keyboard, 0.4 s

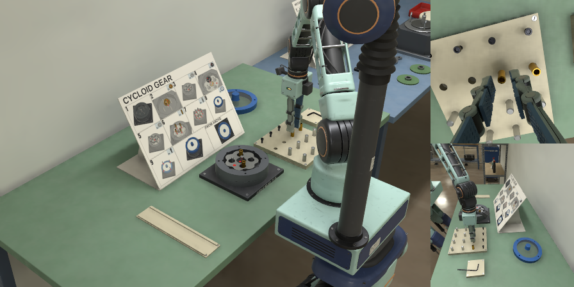R 261 1016 1672, 0 100 -1, 62 0 79, 25. Base. Camera 1064, 0 55 84, 100 0 0

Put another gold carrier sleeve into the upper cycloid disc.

> f10
